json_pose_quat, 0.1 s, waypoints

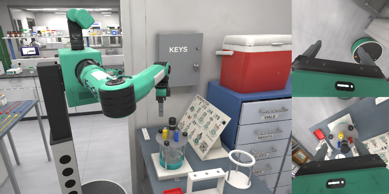R 361 -417 354, 1 -1 -100, 51 86 -1, 80. L 482 627 130, 0 0 -100, 0 -100 0, 110. Base. Camera -71 -1137 736, 41 84 -35, 90 -44 -2
{"right": {"position": [0.361, -0.417, 0.354], "rotation": [0.005, 0.264, 0.965, -0.005], "gripper": 0.080}, "left": {"position": [0.482, 0.627, 0.130], "rotation": [0.001, 1.000, 0.000, -0.001], "gripper": 0.110}, "base": [0.000, 0.000, 0.000]}

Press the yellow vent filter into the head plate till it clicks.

{"right": {"position": [0.351, -0.413, 0.364], "rotation": [-0.001, 0.265, 0.964, -0.005], "gripper": 0.082}, "left": {"rotation": [0.000, 1.000, 0.000, -0.001]}}
